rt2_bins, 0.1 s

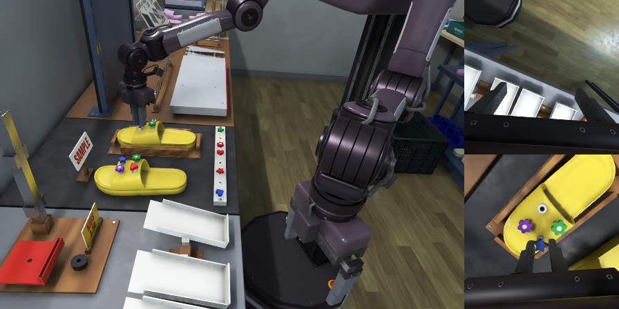R 565 -248 104, 0 0 -100, -53 85 0, 22. L 405 461 237, 0 0 -100, 0 100 0, 110. Base. Camera 662 685 650, -34 -73 -59, -93 37 8

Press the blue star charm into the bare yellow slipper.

0 128 128 125 128 128 128 255 128 128 128 128 128 128 0 128 128 128
